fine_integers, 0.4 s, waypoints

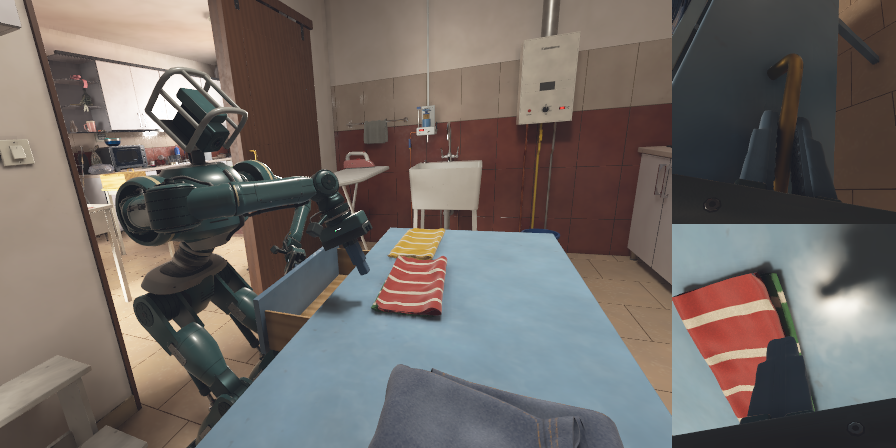R 593 -126 878, 42 0 -91, -91 0 -42, 0. L 253 132 697, 55 -79 -28, -47 -1 -88, 12. Base. Camera 837 -788 1172, -40 88 -25, 91 40 -8
59324,-12584,87804,-19807,19844,-4346,0,25292,13173,69727,-11753,21197,-17998,1187,0,0,0

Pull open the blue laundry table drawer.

59310,-12543,87827,-19733,19789,-4402,0,24344,13485,69536,-11803,21334,-17955,0,-4,2,0
